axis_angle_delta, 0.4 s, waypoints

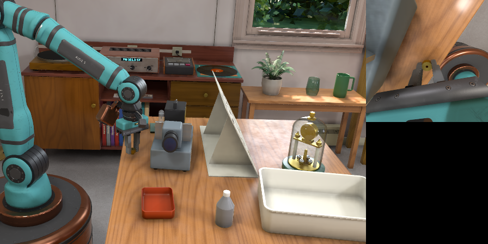R 501 39 32, 0 0 -100, -48 -88 0, 23. Camera 1094 -1246 725, -28 88 -38, 95 32 5

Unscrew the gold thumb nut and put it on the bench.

position: -0.1 0.0 -1.6; gripper: 1.5
